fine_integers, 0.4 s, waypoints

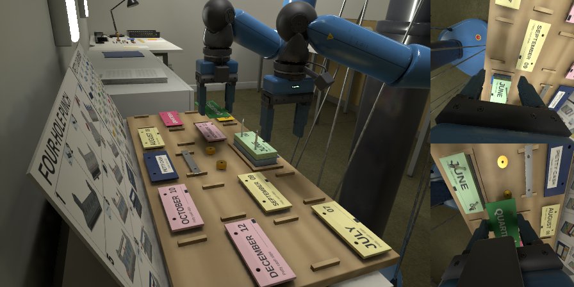R 401 -76 129, 0 0 -100, 100 -1 0, 63. L 312 106 124, 0 -1 -100, 100 0 0, 71. Base. Camera 667 635 372, -32 -85 -41, -94 34 3
40094,-7649,12865,22261,22149,6,6306,31189,10615,12396,22165,22250,-125,7106,0,0,0

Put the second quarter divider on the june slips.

32323,934,12678,22311,22215,7,5707,30030,24612,8739,22195,22281,-15,7106,5,-4,1
